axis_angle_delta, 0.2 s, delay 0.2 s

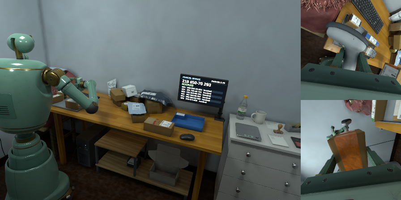R 405 -150 266, 13 99 -8, -1 -8 -100, 80. L 509 197 265, 29 -40 -87, 1 -91 42, 39. Base. Camera -1092 -1000 786, 93 9 -37, 12 -99 6

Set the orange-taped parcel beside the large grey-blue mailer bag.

right position: 0.0 0.0 0.1; rotation: 0.39 -0.23 0.89 0.4; gripper: 6.5
left position: 1.0 0.5 -3.3; rotation: 0.95 -0.31 0.06 22.7; gripper: 2.9
